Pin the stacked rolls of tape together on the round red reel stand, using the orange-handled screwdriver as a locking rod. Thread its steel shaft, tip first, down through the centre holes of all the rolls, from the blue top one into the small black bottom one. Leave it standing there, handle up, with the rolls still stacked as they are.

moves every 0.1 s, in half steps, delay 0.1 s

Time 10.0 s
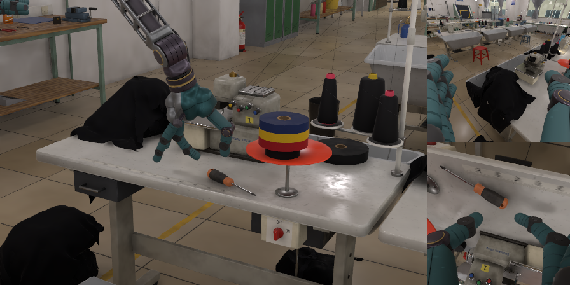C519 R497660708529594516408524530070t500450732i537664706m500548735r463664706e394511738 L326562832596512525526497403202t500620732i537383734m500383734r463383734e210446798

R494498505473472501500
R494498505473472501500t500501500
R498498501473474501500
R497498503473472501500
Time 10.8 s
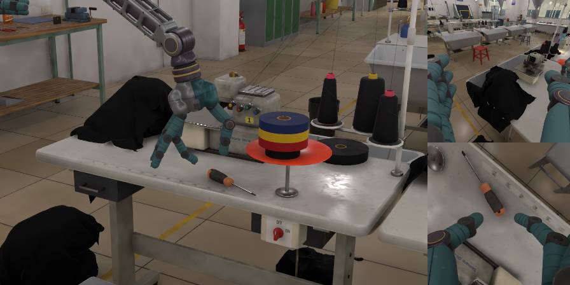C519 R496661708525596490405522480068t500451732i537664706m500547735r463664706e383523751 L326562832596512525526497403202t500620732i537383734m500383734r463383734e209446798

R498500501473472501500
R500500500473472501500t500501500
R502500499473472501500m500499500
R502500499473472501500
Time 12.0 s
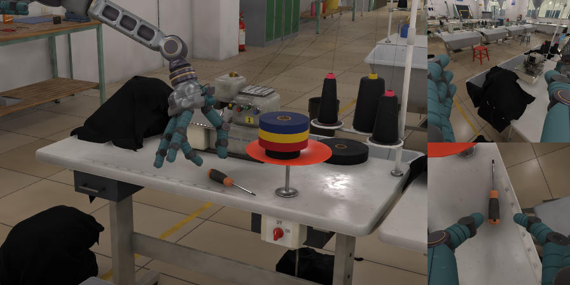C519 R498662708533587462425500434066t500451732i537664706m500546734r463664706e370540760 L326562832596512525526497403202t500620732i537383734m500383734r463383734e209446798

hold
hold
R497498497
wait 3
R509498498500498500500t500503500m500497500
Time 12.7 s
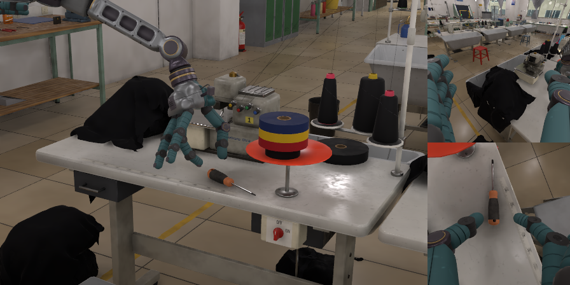C519 R498662707533587462424500435066t500451732i537664706m500546734r463664706e370540760 L326562832596512525526497403202t500620732i537383734m500383734r463383734e209446798

R520502496500496500500t500503499i500499501m500496499r500499501
R528512493500496500500t500508498i500493506m500488497r500493506
R529524492t500504500i500500501m500496500r500500501e524536475
R521534488t500508501m500497501e518544478
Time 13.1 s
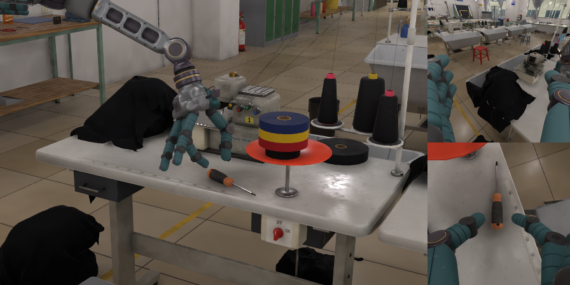C519 R503666706533587463425499433053t500457731i537661710m500537733r463661710e375544757 L326562832596512525526497403202t500620732i537383734m500383734r463383734e209446798

R511540488500498497500t500505501m500499502e512540483
R505538491m500497501e511532486
R505528493t500505500m500495500e508524488
R501518494502498499500m500495500e505520491
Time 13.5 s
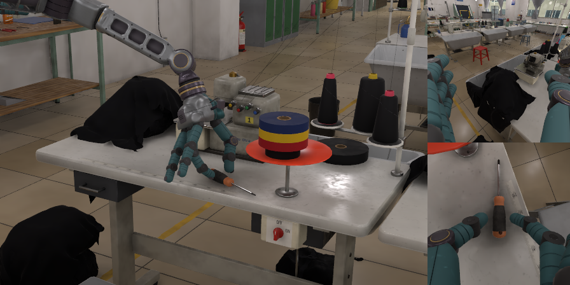C519 R506674705533586462426499433046t500462732i537664707m500536735r463664707e377550753 L326562832596512525526497403202t500620732i537383734m500383734r463383734e209446798

R497510497t500504499i500498502m500494498r500498502
R499500498t500509497i500492507m500486496r500492507
Rt500502500i500500499m500498500r500500499
Rt500505499i500497502m500494499r500497502
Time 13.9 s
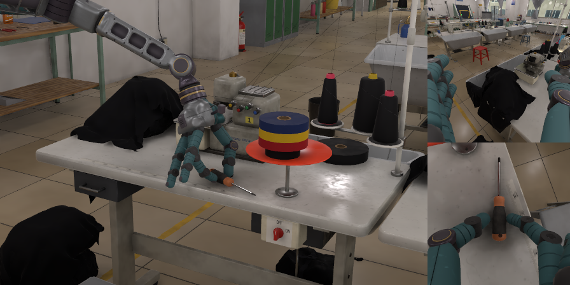C519 R506676704534587463426500432031t500468730i537660710m500527732r463660711e378551753 L326562832596512525526497403202t500620732i537383734m500383734r463383734e210446798

R497496500t500508498i500493506m500489497r500493506
Rt500514496i500490508m500480493r500490508
Ri500490508m500484494r500490508
Ri500490507m500484495r500490507
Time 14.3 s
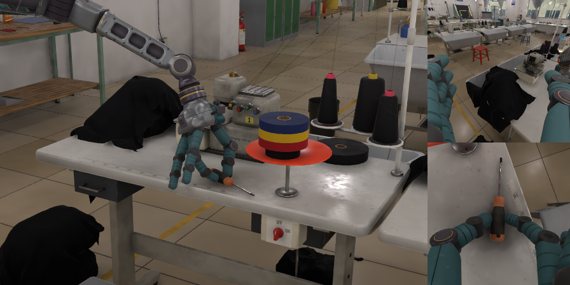C519 R506676704534587463426500432025t500471730i537651717m500524732r463651717e378551753 L326562832596512525526497403202t500620732i537383734m500383734r463383734e210446798

Rt500512496i500489507m500483494r500489507
Ri500489507m500482494r500489507
Rt500512496i500489507m500481493r500489507
Rt500513496i500489506r500489506
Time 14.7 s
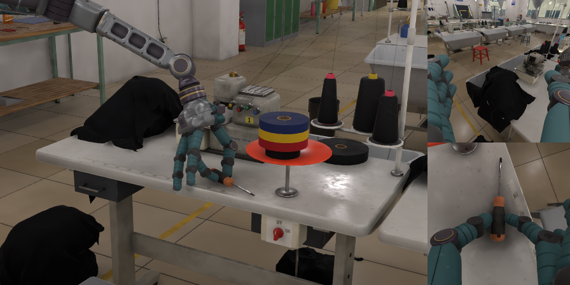C519 R506676704534587463426500432025t500471730i537639725m500524733r463639725e378551753 L326562832596512525526497403202t500620732i537383734m500383734r463383734e210446798

Ri500490505m500480493r500490505
Rt500514496
R491494502i500493503m500478492r500493503
R485494504t500515495i500494503m500477491r500494503
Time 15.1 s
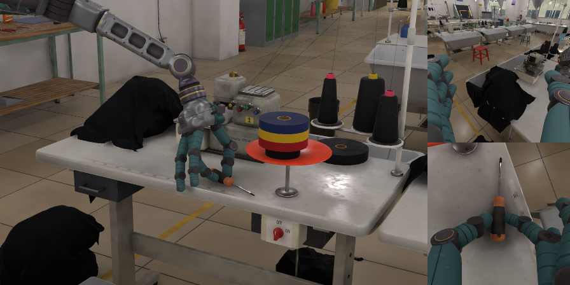C519 R506676704534587463426500432025t500472731i537630730m500525733r463630730e378551753 L326562832596512525526497403202t500620732i537383734m500383734r463383734e210446798

R473490511r500495502
R461486516
R448482524
R439480526
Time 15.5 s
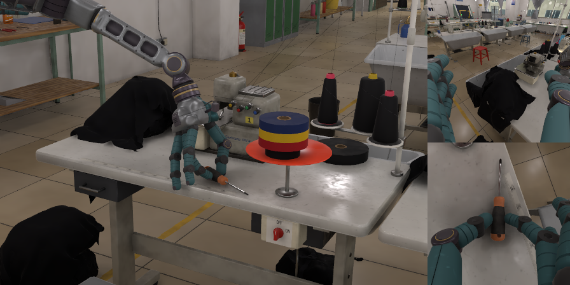C519 R498674708534587464427501432024t500472731i537624732m500525733r463624732e371547758 L326562832596512525526497403202t500620732i537383734m500383734r463383734e210446798

R434478530
R433478531
R433478531
R434476530500502503500
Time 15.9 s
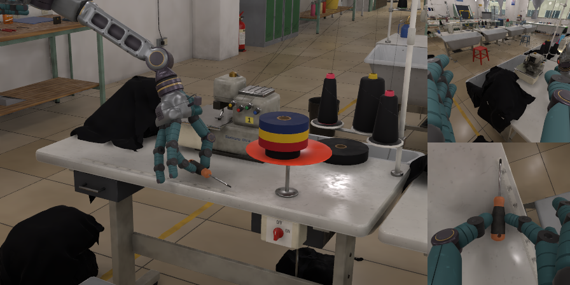C519 R485671714535587464427501432024t500472731i537624733m500525733r463624732e359541767 L326562832596512525525497403202t500620732i537383734m500383734r463383734e210446798

R441464525504506502500
R448448522507508502500
R459430516515512503500e482432512
R466414512521516504500e498412501
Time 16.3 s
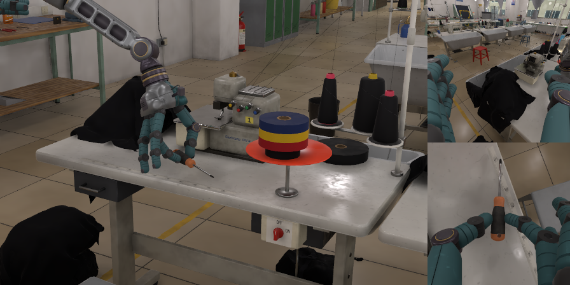C519 R474662719534589468424506435024t500472731i537624733m500525733r463624732e351529772 L326562832596511525525497403202t500620732i537383734m500383734r463383734e210446798

R475398507527520504500
R481388508529522504500
R484382503531522503500
R484382503531522503500e513384466
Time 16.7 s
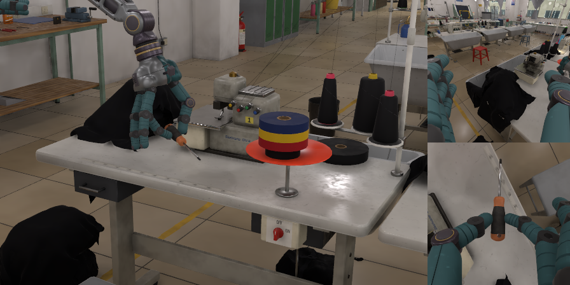C519 R469641721530594483416517449024t500472731i537624733m500525733r463624732e353502768 L326562832596511525525497403202t500620732i537383734m500383734r463383734e209446798

R483382501531522503500e508392462
R484382503532522505500e504396458
R481384502532522505500
R483384501531522503500
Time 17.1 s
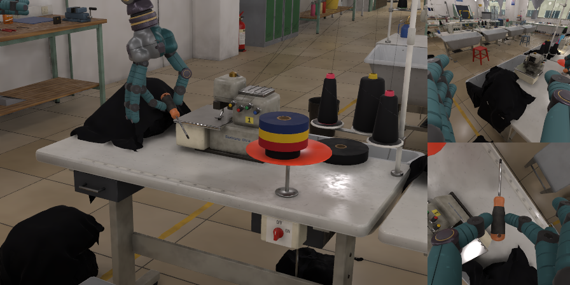C519 R465618723527596500409526468024t500472731i537624733m500525733r463624732e352478759 L326562832596512525525497403202t500620732i537383734m500383734r463383734e209446798

R483384501531522503500
R487388500531520503500e493412447
R498398491531520503500e501426445
R515412483530520502500e519440441
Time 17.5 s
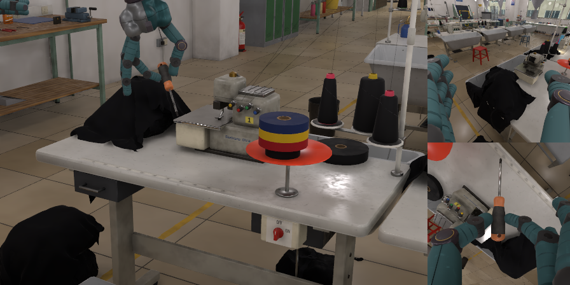C519 R463596723528594517405530488024t500472731i537624733m500525733r463624732e350458748 L326562832596511525525497403202t500620732i537383734m500383734r463383734e210446798

R538430467530520502500e544456433
R557446456530518502500e566472429
R575464444528516500500e586490422
R588474437527516499500e595504420
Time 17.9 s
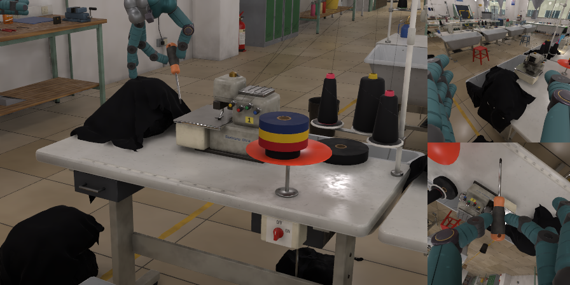C519 R471586718530591530405530505024t500472731i537624733m500525733r463624732e357452738 L326562832596512525525497403202t500620732i537383734m500383734r463383734e210446798

R594478432527516499500e598514418 L499496498
R593478430527518499500e592520417
R593478430526518497500e587524419
R593478430526518497500e581530422
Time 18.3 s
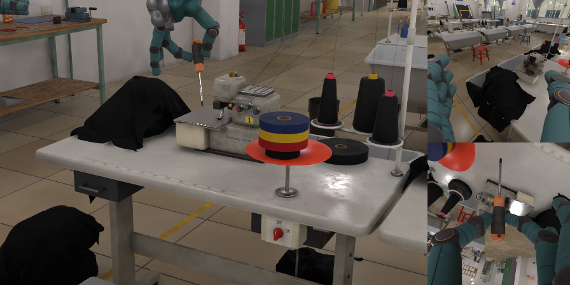C519 R490583706532585542406525521024t500472731i537624733m500525733r463624732e376454721 L326562832596512525526497403202t500620732i537383734m500383734r463383734e209446798

R594476432526518494500e576536423
R591478431526518494500e570540425
R589478432526520494500e566544426
R591478431525520495500
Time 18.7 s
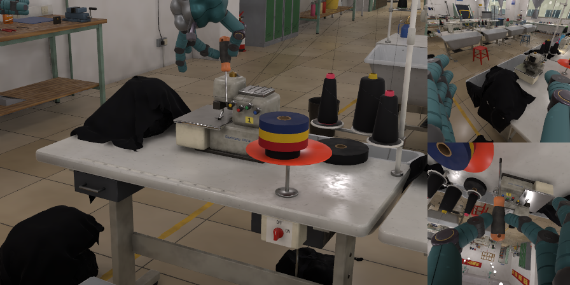C519 R512579692538575554410519539024t500472731i537624733m500525733r463624732e396463701 L326562832596512525526497403202t500620732i537383734m500383734r463383734e209446798

R592480433525520495500
R591480434526518494500
R588480434526518494500
R585480436525520493500e544560431
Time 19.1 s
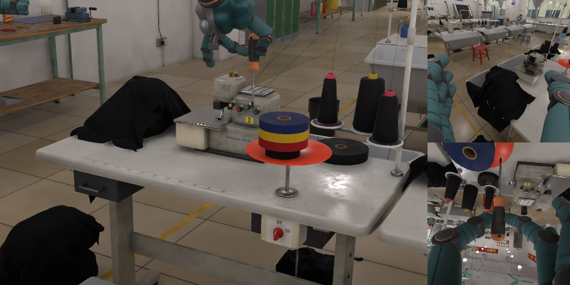C519 R529576681544567561414511550024t500472731i537624733m500525733r463624732e405472689 L326562832596512525526497403202t500620732i537383734m500383734r463383734e209446798

R572482446521518494500e534554447
R558486458518516493500
R539486468512512493500
R524490478508508494500
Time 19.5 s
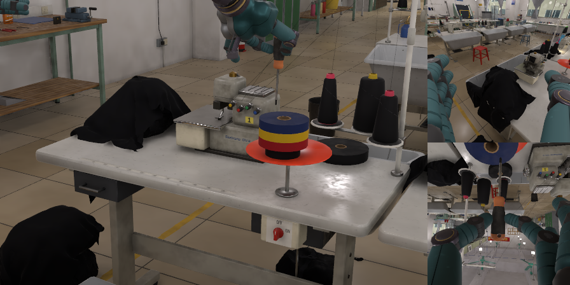C519 R544574672550558565420503559024t500472731i537624733m500525733r463624732e413483675 L326562832596512525526497403202t500620732i537383734m500383734r463383734e209446798

R510490490
R502494496500504497500
hold
hold
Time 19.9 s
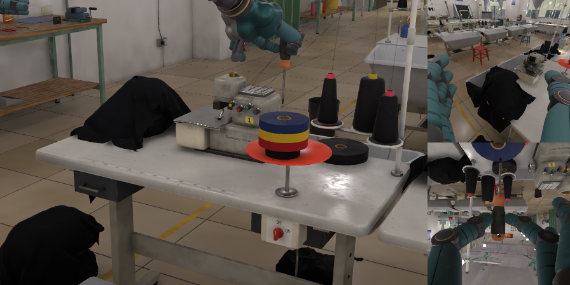C519 R546573670553555564421503561024t500472731i537624733m500525733r463624732e414485672 L326562832596512525526497403202t500620732i537383734m500383734r463383734e209446798

R499498498
R499506496
R501516494499500498500
R502526493
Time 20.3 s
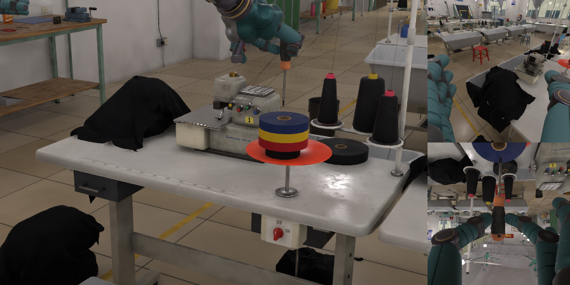C519 R547575669553556564421504562024t500472731i537624733m500525733r463624732e415486672 L326562832596512525526497403202t500620732i537383734m500383734r463383734e209446798

R501530494
R501532494497502500500
R497534497
R497540500
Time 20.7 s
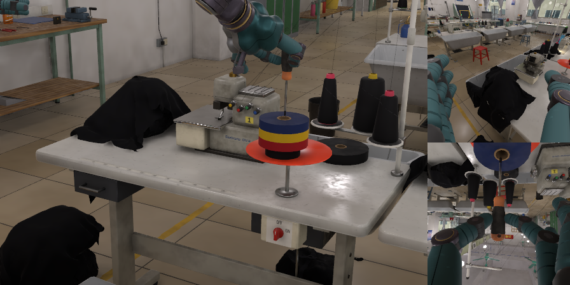C519 R548583668553556563421505562024t500472731i537624733m500525733r463624732e416491672 L326562832596512525526497403202t500620732i537383734m500383734r463383734e209446798

R496550498
R496556498
R496562498
R497560500502500499500
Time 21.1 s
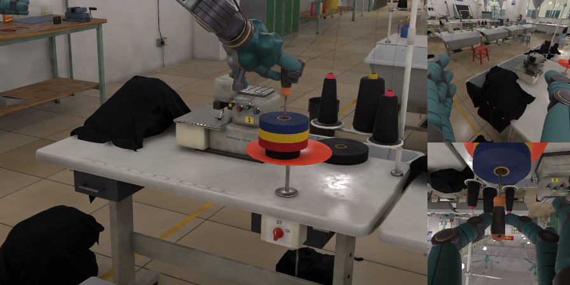C519 R548595668553556563421505562024t500472731i537624733m500525733r463624732e419498671 L326562832596512525525497403202t500620732i537383734m500383734r463383734e209446798

R496556498e512552498
R496546495
R496532501
R497520500
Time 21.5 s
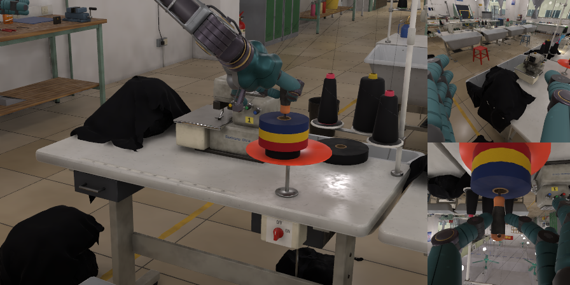C519 R548606668553556564421504561024t500472731i537624733m500525733r463624732e420506670 L326562832596512525526497403202t500620732i537383734m500383734r463383734e209446798

R496510498
R496504498
R497498500
hold
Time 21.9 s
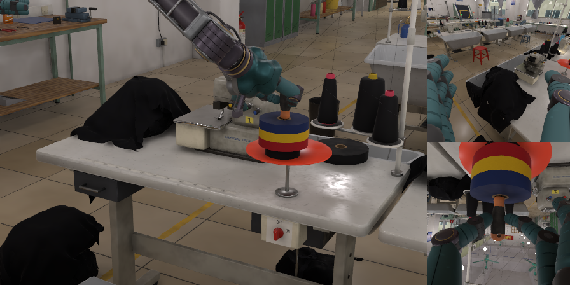C519 R548609668553556564421505562024t500472731i537624733m500525733r463624732e421507670 L326562832596512525526497403202t500620732i537383734m500383734r463383734e209446798

hold
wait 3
R496492498
hold
hold
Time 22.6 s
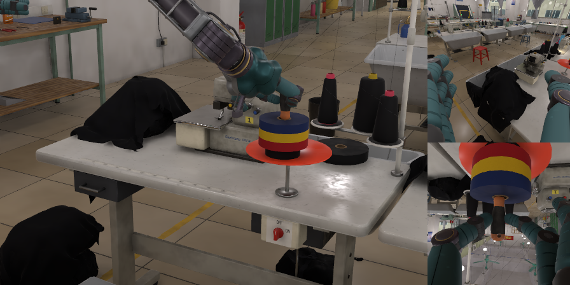C519 R548609668553556563421505562024t500472731i537624733m500525733r463624732e421507670 L326562832596512525526497403202t500620732i537383734m500383734r463383734e209446798

hold
R497496500t500510496m500482493
Rt500504499m500494498
Rt500499500m500501500
Rt500499500m500501500
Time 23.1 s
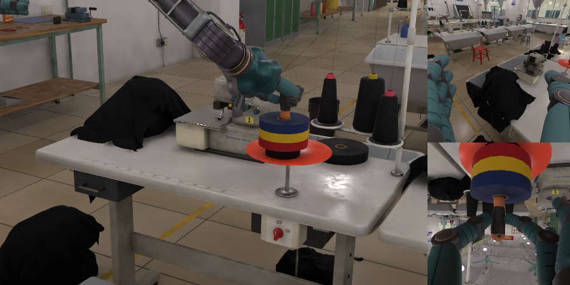C519 R548609668553556563421505562026t500472731i537624733m500525733r463624732e421507670 L326562832596512525526497403202t500620732i537383734m500383734r463383734e209446798

Rt500498500m500501500
Rt500497500m500502500
Rt500496500m500503500
Ri500515492m500504500r500515493
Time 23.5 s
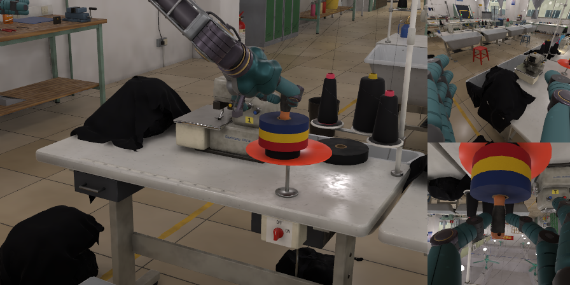C519 R548608668553556564421505562030t500469731i537624733m500528734r463624732e421507670 L326562832596512525526497403202t500620732i537383734m500383734r463383734e209446798

Rt500497501i500522488m500504501r500522488
Rt500497501i500527483m500503501r500522487
Rt500496501i500521486m500504501r500521486
R495492497t500491500i500518487m500509500r500518487
